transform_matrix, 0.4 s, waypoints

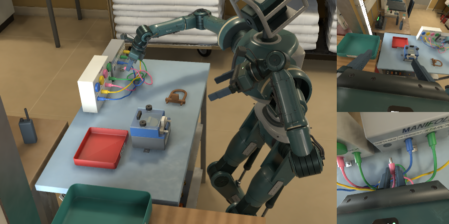R 486 -516 71, 40 -19 -90, -43 -90 0, 14. L 315 252 402, 78 -35 -51, -47 -88 -12, 110. Base. Camera 718 1364 1189, -17 -78 -60, -97 25 -4
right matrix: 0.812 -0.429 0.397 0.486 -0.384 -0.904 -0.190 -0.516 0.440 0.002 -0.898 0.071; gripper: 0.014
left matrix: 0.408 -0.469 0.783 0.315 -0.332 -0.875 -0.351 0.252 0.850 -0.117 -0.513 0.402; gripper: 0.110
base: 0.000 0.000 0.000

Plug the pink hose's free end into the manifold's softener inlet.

right matrix: 0.813 -0.427 0.397 0.495 -0.382 -0.904 -0.190 -0.519 0.440 0.003 -0.898 0.070; gripper: 0.000
